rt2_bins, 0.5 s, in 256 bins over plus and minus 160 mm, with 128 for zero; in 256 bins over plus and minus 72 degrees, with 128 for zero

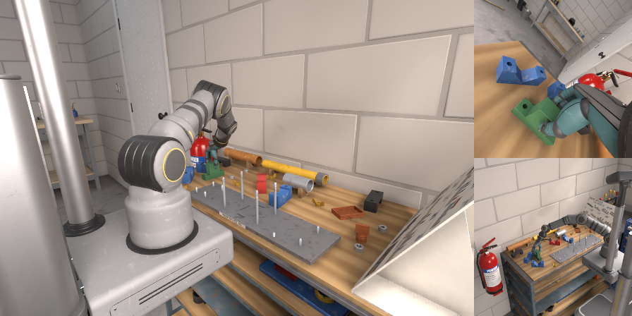R 487 404 68, 0 0 -100, 4 100 0, 26, tips 13 19 105, 18 58 106, 3 58 105. Base. Camera -132 -468 411, 63 72 -28, 74 -67 -4

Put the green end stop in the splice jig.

0 129 128 143 128 128 128 225 129 137 124 127 120 126 128 123 127 128 128 128
